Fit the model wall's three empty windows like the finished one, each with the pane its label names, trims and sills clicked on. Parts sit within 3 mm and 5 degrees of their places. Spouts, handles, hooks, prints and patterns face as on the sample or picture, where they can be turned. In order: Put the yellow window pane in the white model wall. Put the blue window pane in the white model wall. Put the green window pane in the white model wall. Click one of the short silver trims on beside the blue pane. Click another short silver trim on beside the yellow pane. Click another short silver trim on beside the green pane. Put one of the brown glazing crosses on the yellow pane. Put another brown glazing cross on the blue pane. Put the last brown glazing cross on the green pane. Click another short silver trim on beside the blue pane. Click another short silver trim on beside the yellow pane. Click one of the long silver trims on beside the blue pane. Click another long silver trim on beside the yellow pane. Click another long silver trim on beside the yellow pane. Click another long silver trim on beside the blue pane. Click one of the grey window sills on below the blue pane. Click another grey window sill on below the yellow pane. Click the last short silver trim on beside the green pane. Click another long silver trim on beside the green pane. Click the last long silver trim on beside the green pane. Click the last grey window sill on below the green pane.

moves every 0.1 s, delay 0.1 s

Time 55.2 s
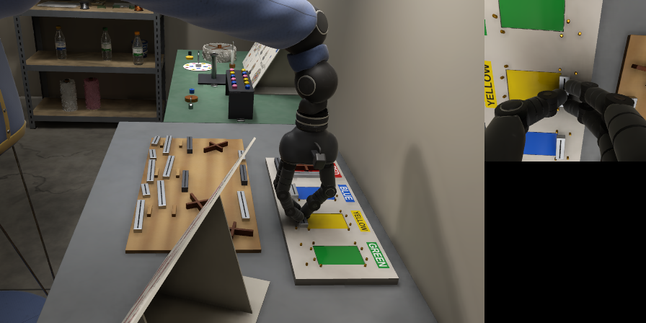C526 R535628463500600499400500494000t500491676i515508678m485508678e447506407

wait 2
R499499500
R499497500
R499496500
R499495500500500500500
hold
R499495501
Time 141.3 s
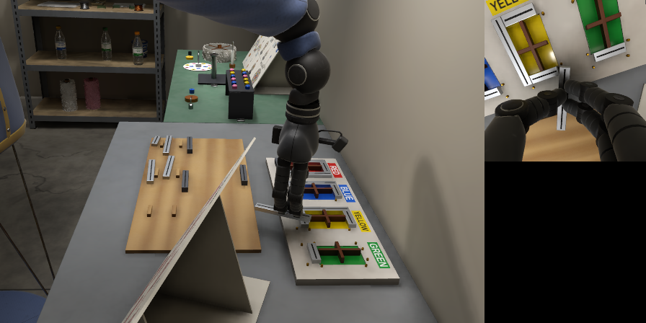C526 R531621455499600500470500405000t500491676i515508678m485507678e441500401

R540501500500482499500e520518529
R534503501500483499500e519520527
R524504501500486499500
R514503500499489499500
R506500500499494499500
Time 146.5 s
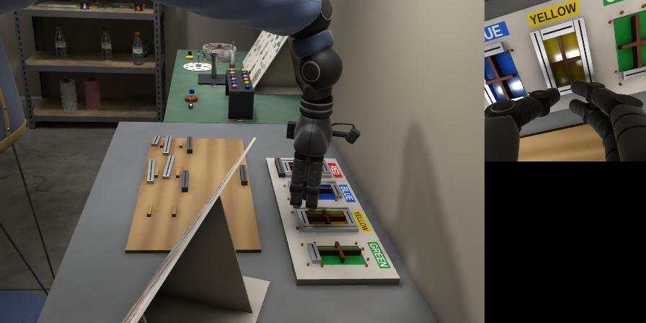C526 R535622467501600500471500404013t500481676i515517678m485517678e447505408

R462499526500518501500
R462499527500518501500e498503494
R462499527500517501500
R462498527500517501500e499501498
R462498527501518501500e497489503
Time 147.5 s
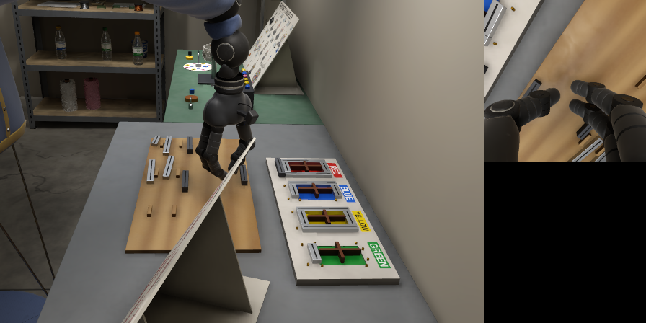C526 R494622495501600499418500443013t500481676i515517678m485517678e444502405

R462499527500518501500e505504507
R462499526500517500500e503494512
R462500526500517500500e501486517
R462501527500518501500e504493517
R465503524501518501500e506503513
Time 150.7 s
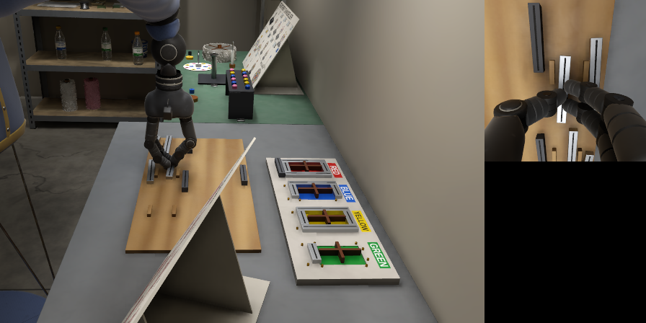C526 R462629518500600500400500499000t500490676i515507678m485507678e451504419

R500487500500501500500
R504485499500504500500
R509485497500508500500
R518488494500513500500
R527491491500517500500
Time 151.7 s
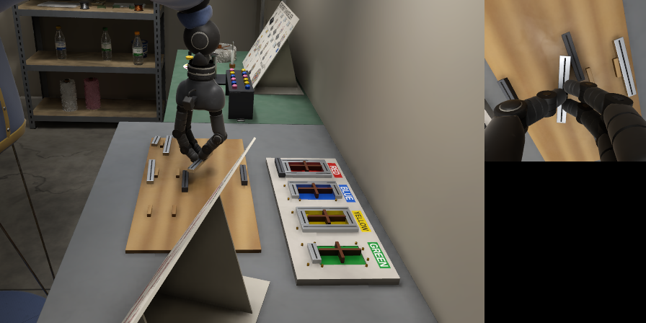C526 R482621510499600500407499537000t500490676i515507678m485507678e448502413

R537498486499518499500e501501500
R537500486500517499500e503509498
R538499486500517499500e504510500
R538499486500518499500e505510502
R537498487499518499500e506509504
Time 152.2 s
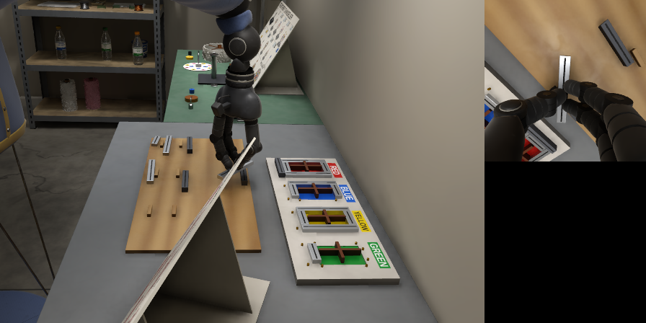C526 R503621502499600500424499566000t500490676i515507678m485507678e448501414

R537499486499518499500e507511506
R537499486500517499500e507511507
R537499486500517499500e507510509
R537498487499518499500e506503515
R537500487499518499500e506500519
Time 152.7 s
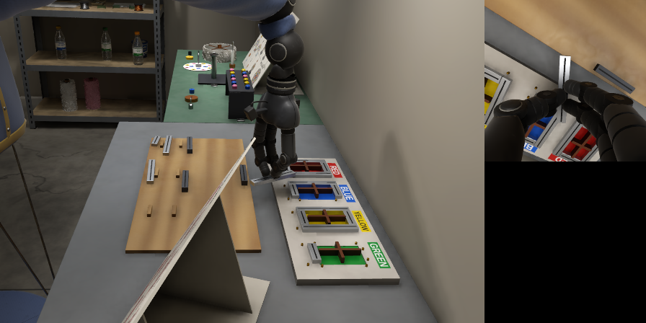C526 R524621493499600501451499587000t500490676i515507678m485507678e451506417

R537500487500517499500e507504518
R534501488500517499500
R529503489499517499500
R520504493499514499500
R512502496499511499500
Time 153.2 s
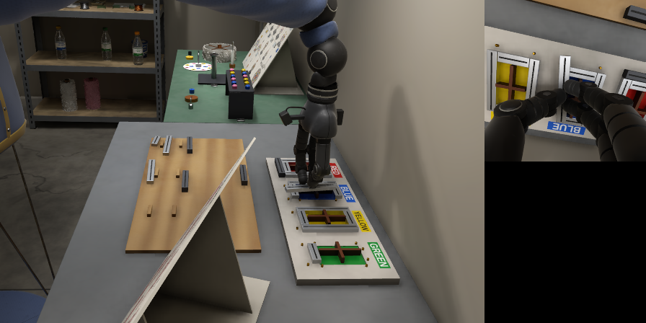C526 R543622485499600500482500598000t500490676i515507678m485507678e455509425

R504500499500506499500
hold
R499499501
hold
R499499501
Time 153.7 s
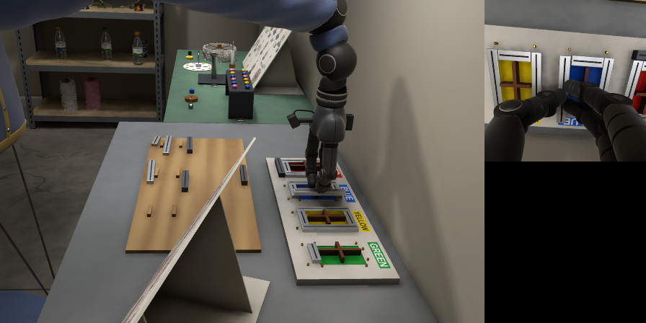C526 R547623484500600500492500600000t500490676i515507678m485507678e456511426

R498501500
R498503500500501500500
R499503501
R500502501
R499502502
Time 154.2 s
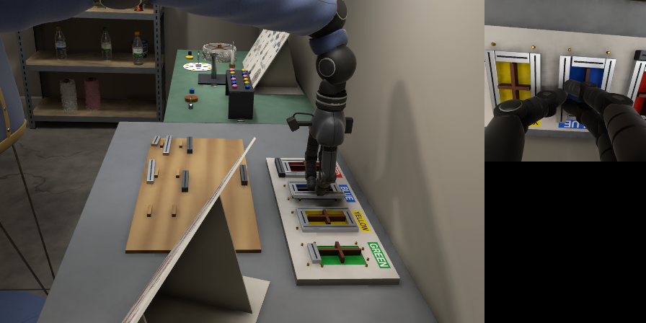C526 R547625484500600500493500600000t500490676i515507678m485507678e456512426

R499503502
R499503502
R499503501
R499504501
R499504501
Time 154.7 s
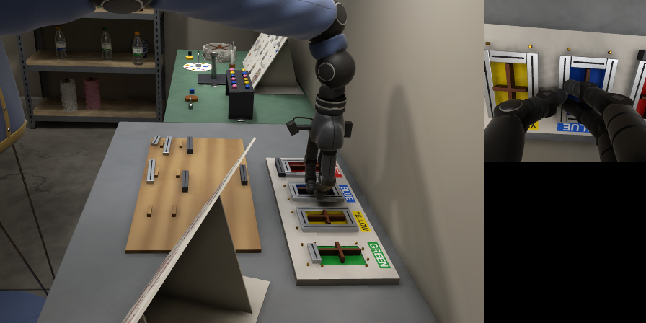C526 R547627484500600500493500600000t500490676i515507678m485507678e457514426

R499505501
R499507501
R499509501
R499511501
R499513501
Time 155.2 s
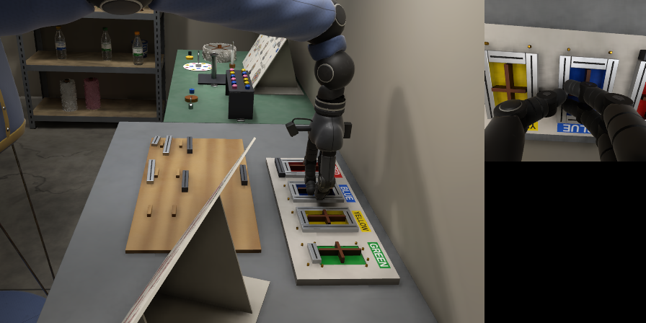C526 R546628484500600500493500600000t500490676i515507678m485507678e457514426

R499515500
R499517500
R499519500
R500500501500500500500
hold
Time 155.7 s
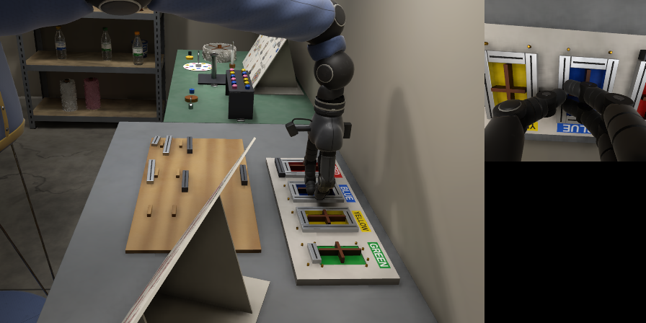C526 R546628484501600500493500600000t500490676i515507677m485507678e457515426

hold
hold
hold
hold
R498499500
R498497500
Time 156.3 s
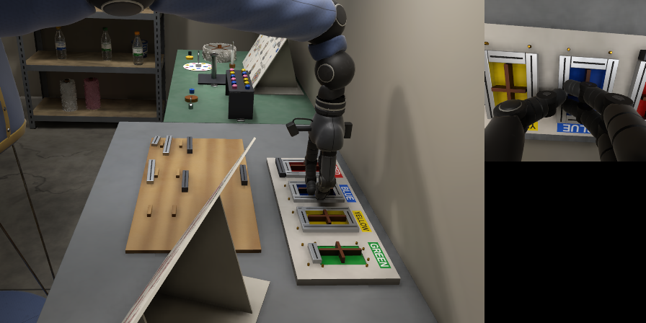C526 R547628484501600500493500600000t500490676i515507678m485507678e457515426

R498496500
hold
R498495501
hold
hold
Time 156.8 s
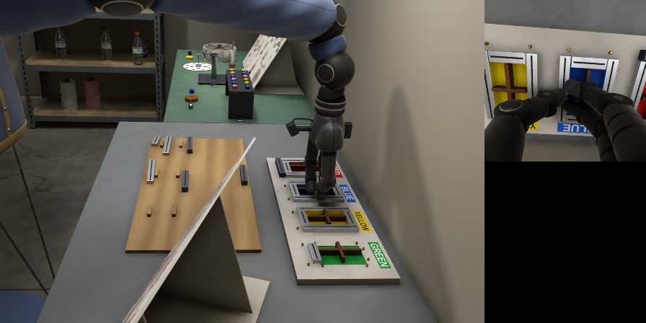C526 R547628484501600500493500600000t500490676i515507678m485507678e457514425

R499496501i500490495
Rt500508496i500494497m500494497
Rt500499499i500503499m500503499
R499494501t500492500i500509500m500509500
R499491501t500491501i500510500m500510500
R498491502t500494501i500506501m500506501
R494490504t500491501i500510501m500510501
R487490508t500484500i500516500m500516500
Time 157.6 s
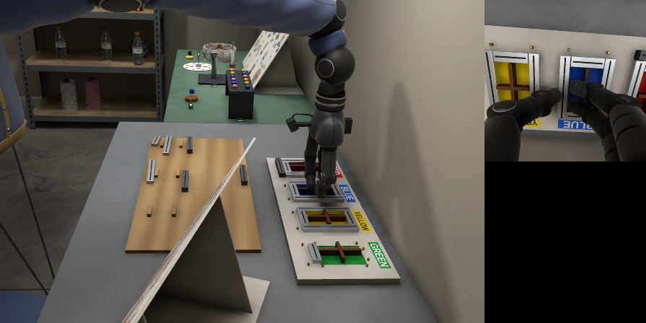C526 R546625484501600500493500600011t500483676i515516678m485516678e456513425

R476493514500499501500t500477500i500523500m500523500
R465497521t500477500i500523500m500523500e496495493
R458499526500499500500i500516500m500516500e495492492
R454498528500498500500e493484496
R453499529e494486498
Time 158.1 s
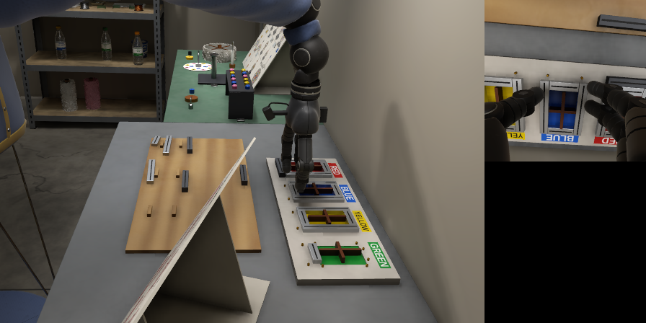C526 R532622493501600500492500600064t500456677i515542678m485542678e453508421

R453500529501499501500e497494498
R456503526501499501500e499500497
R462505523501499501500
R472506517501499501500
R483504511
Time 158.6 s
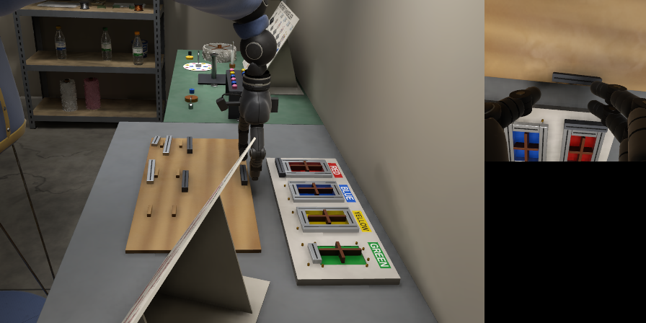C526 R509624508501600501489499599070t500453677i515545678m485545678e451504420

R492501506
hold
R499499501
hold
R499499501500499500500
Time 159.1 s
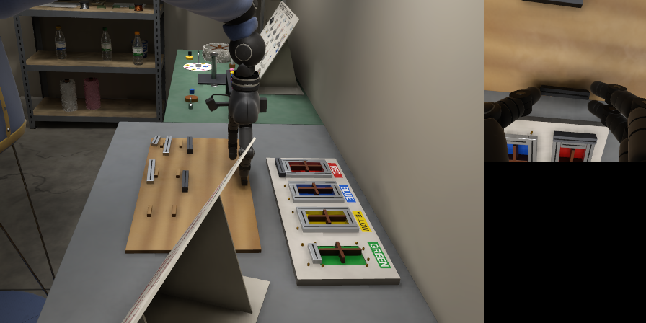C526 R504625510500600502489498599070t500453677i515545678m485545678e452505420

R499502501
R499504501
R499505501
R499505501
R499505501
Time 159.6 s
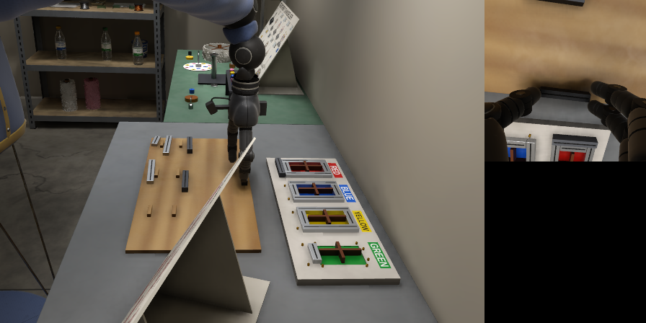C526 R504627510500600502488498599070t500453677i515545678m485545678e452506420

R499503501
hold
Rt500504500i500496500m500496500
Rt500512500i500488500m500488500
Rt500512500i500488500
Rt500504500i500499500m500497500
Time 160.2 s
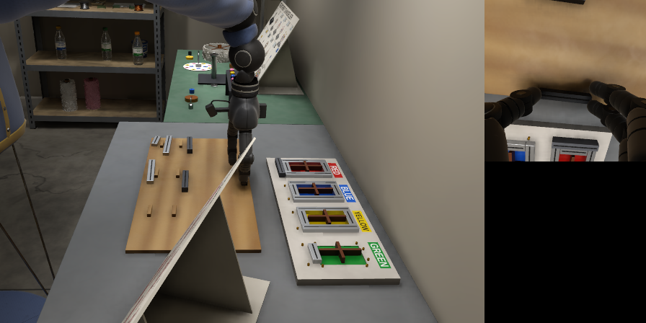C526 R504629510500600502488498599065t500455677i515541678m485543678e452507420

Rt500504498i500499499m500495498
Rt500510497i500496498m500491497
Rt500512497i500493498m500490498
hold
Rt500511498
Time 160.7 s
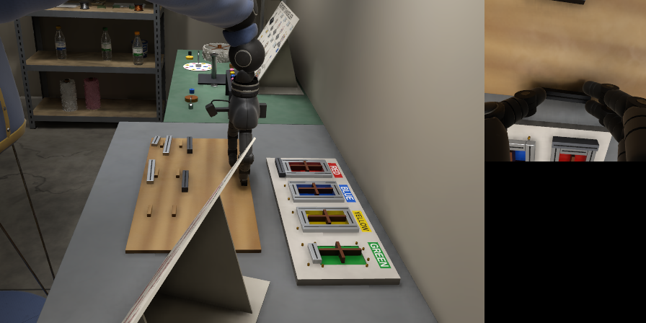C526 R504628510500600501488499599054t500461676i515533677m485541678e452507420

hold
hold
R499498501
R499495501
R499490501
R500486500
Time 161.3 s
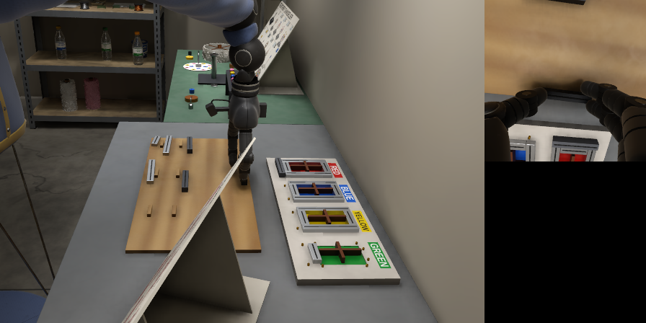C526 R504628510500600502488498599052t500463676i515531676m485543678e452507420

R505485496
R512486491500499500500
R525488481
R535491471
R540498467500499500500e499505498
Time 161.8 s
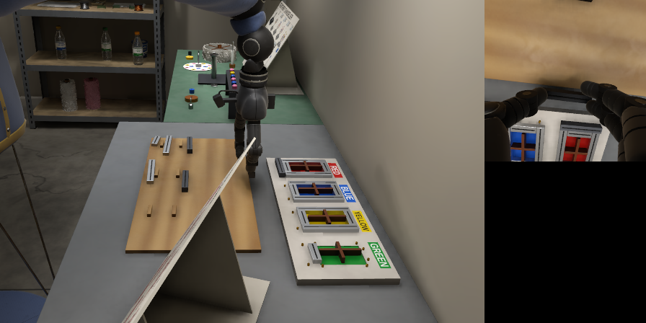C526 R510621506500600502487498599051t500463676i515531676m485543678e451504418

R538505469e501508501
R529506478e503508503
R517504486
R506502494499499499500
R501500499
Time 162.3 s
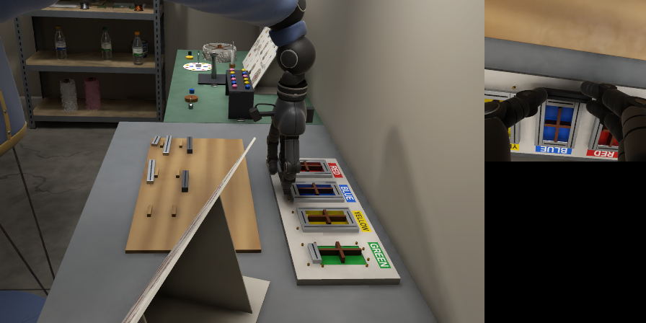C526 R528623491499600502486498599051t500463676i515530676m485543678e451506417

hold
hold
R500499501
R500501501
R500502501
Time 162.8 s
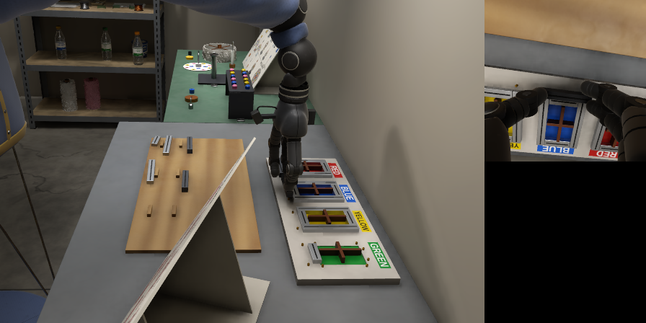C526 R528624490500600502485498599051t500463676i515530676m485543678e451506417

R500503501
R500503501
R500504501
R499504501
R499504501
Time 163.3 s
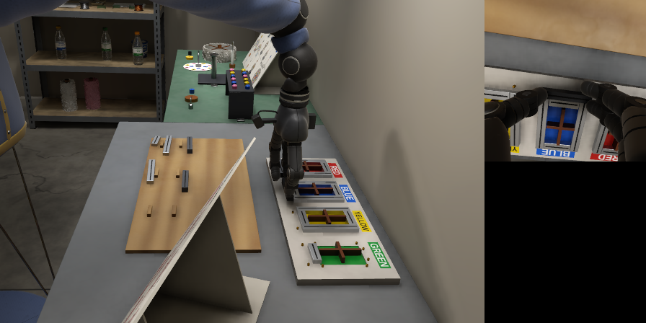C526 R529626490500600502485498599051t500463676i515530676m485543678e451508418

R499504501
R499506501
R499509501
R499510501
R499512501
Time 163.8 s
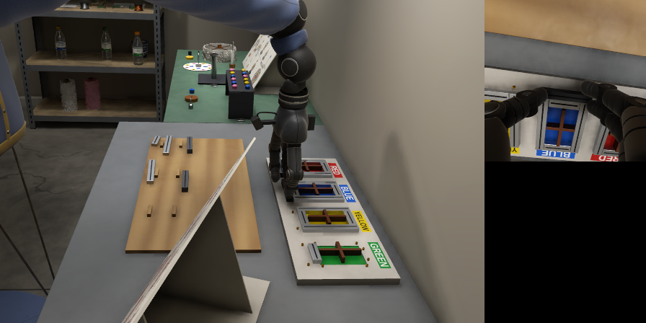C526 R529627490501600502485498599051t500463676i515530676m485543678e452508417

R499514501
R499516501
R499518501
R500500501500500500500
R500499501500500501500
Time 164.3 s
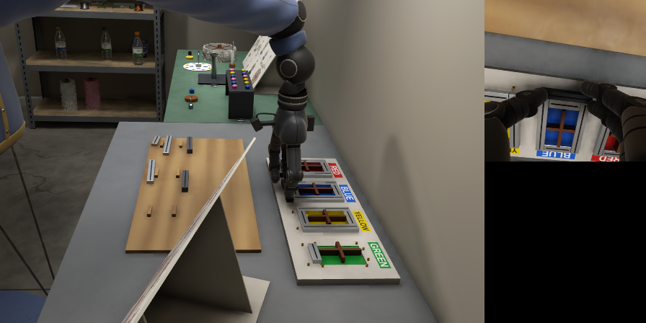C526 R529627490501600502485499599051t500464675i515530676m485544677e452509417

hold
hold
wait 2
R498499502
R498498502
R499497501
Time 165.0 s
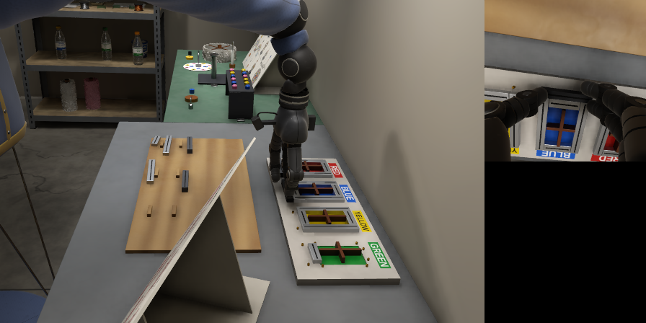C526 R529627490500600502485498599051t500463676i515530676m485543678e452509417

R499496501
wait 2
R499497501t500508498
R499498501t500504499i500503501m500491498
Rt500496500i500510501m500497499
Rt500491501i500514502m500501500
R499497501t500490501m500502500
R499496501m500503500
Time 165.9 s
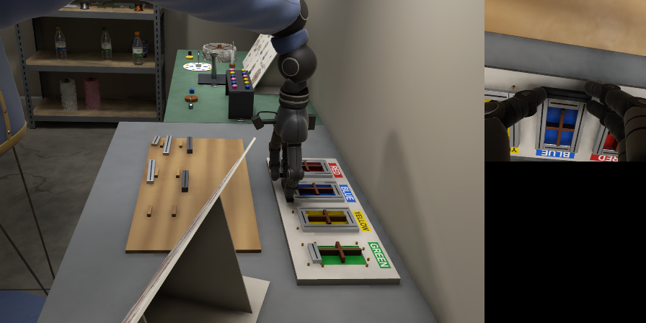C526 R529626490500600502485498599058t500460676i515539677m485543678e452509417

R499494501t500497500m500502500
R498492501i500502500
R493491501
R486492503
R474495505
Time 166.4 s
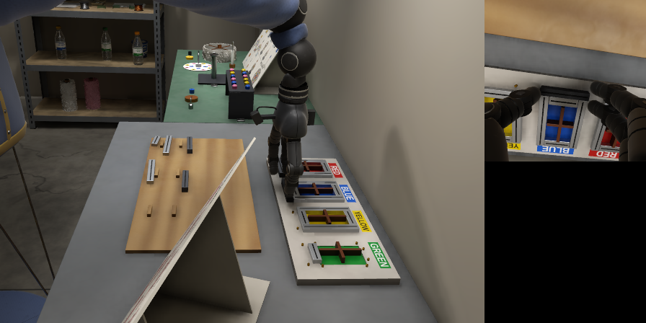C526 R528623490500600502485498599070t500453677i515545678m485545678e451507416

R463497507500500501500e494496487
R454498508e492495484
R450498509e492497483
R448499508e492500483
R448499508e493500485
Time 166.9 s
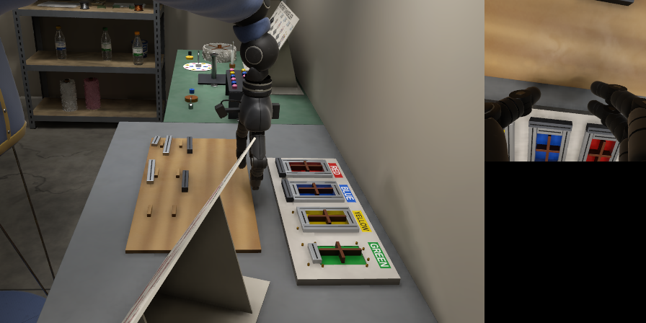C526 R507622494500600502485498599070t500453677i515545678m485545678e446504408

R447500509e494500487
R448500509500501501500e495500489
R452502509e497503492
R459505507e499505494
R471506505e500505496
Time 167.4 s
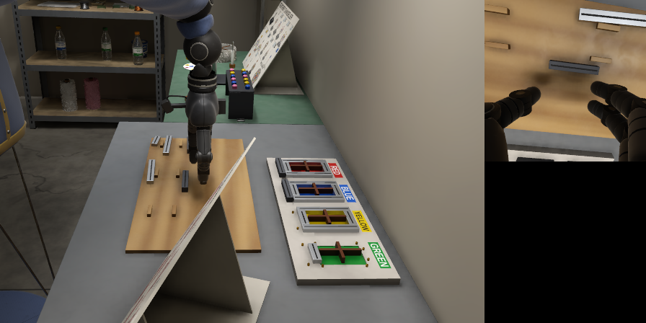C526 R480623499501600502486498599070t500453677i515545678m485545678e442502401

R482504504
R491501503
hold
R499499501
hold
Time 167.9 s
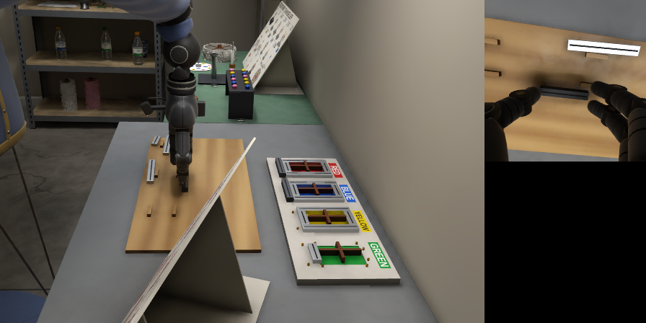C526 R471625500500600502486498599070t500453677i515545678m485545678e442503401

hold
R500502500
R500505500
R499506501
R499505502
R499504501
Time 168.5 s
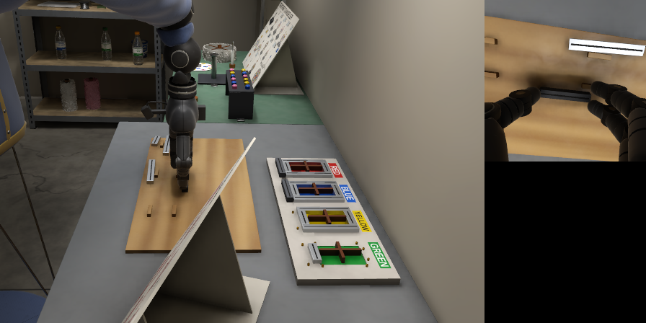C526 R471628500499600502486498599070t500453677i515545678m485545678e443505401

R499503501
hold
Rm500501500
Ri500492500m500492500
Ri500488500m500488500
Ri500488500m500488500
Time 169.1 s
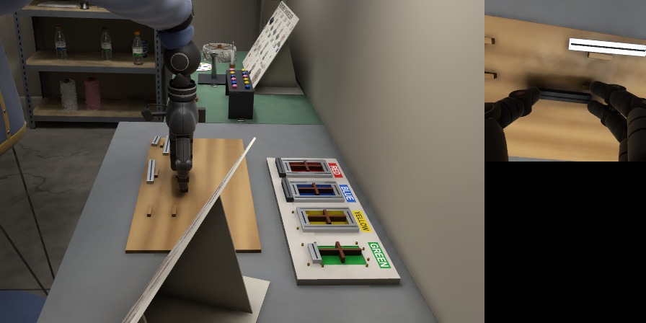C526 R471629500500600502486498599068t500453677i515542678m485544678e443506401

Rt500508499i500498499m500497499
Rt500510499i500501499m500497499
Rt500510499m500496499
Rt500509499i500500499
Ri500499500m500494499
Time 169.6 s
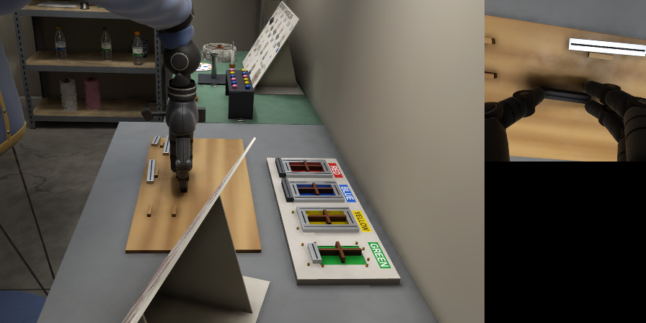C526 R471629500500600502486498599056t500460676i515536677m485540678e443506401

Rt500505499i500498500
Rt500506499i500498500m500493499
Rt500507499i500498500
R499499501t500508499i500498500m500492499
R499497501t500509499i500497500
R499493501t500509498i500497499m500490498
R499488501t500509498
R501485499t500509498i500498499
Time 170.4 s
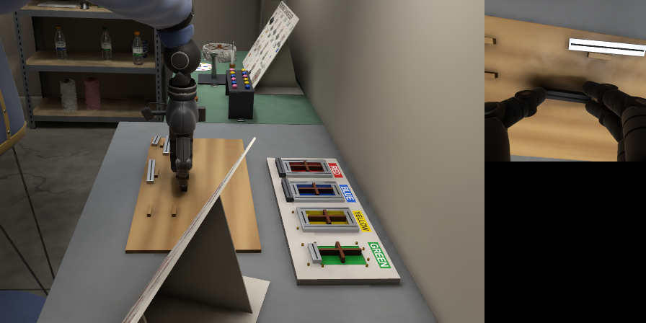C526 R471628500499600502486498599053t500462676i515532677m485542678e443505401

R506485496m500488498
R516486491e494493495
R527489484500499500500e494495493
R535492479e495500491
R541496475e497503492
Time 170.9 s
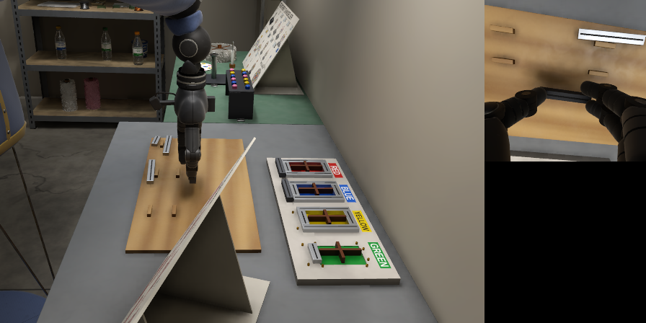C526 R478621496499600502486498599052t500462676i515531676m485542678e440501398

R543499473e499505495
R544499473e500505496
R544499474e502506499
R543499474e503504502
R543499473
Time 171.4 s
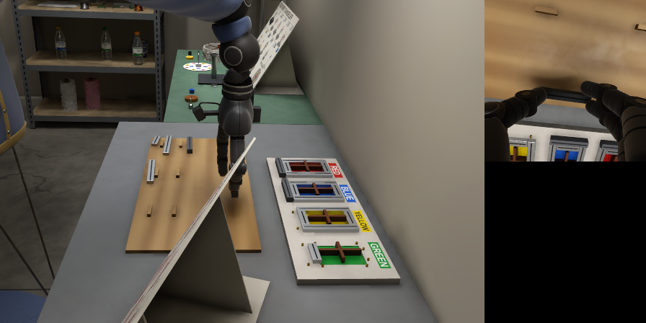C526 R502620480498600502486497599052t500462676i515530676m485542678e439503395

R543499473
R541502475499499499500
R538506477
R530506482e508507509
R519505488
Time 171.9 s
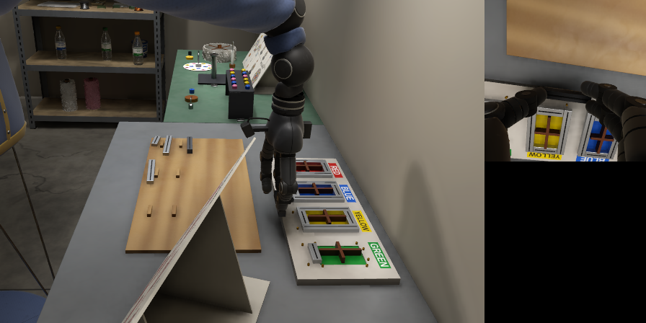C526 R524622465498600502485497599052t500462676i515530676m485542678e442506398

R509502495
hold
hold
hold
R499499502500500499500
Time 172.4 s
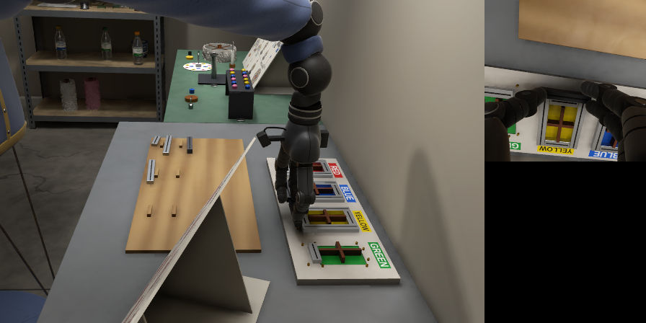C526 R530623461499600502485498599052t500462676i515530676m485542678e443507400

R499501502
R499502503
R500503503
R500503502
R500503501
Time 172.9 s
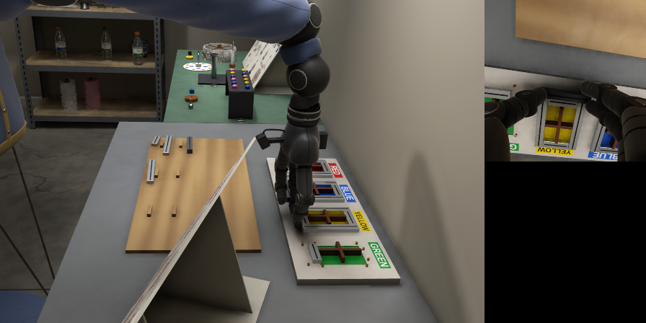C526 R530625462500600502485498599052t500462676i515530676m485542678e444508400

R499503500
R499504501
R499504501
R499505501
R499507501
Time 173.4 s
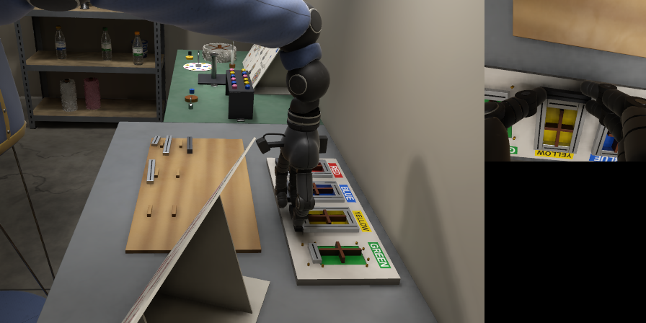C526 R530627462500600502485498599052t500462676i515530676m485542678e444509400

R499509501
R499511501
R499513501
R499515501
R499517501
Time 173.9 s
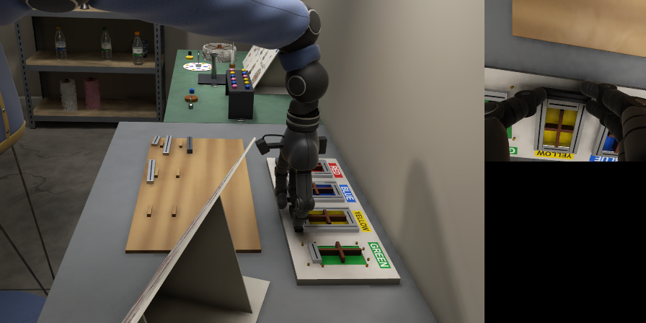C526 R530627462501600502485498599052t500462675i515530676m485542677e444510400

R499519501
R500500501500500500500
R500499501500500501500
hold
hold
